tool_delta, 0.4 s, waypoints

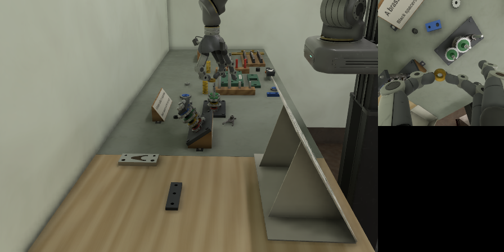R 83 386 1415, 0 100 -1, 76 0 65, 21, tips 0 -25 159, 30 95 176, 0 19 161, -30 96 176. Base. Camera 552, -1 38 92, 100 3 0

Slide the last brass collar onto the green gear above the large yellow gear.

R561570515500501509485t500508496i500501500m500487494r500500500 B500500500
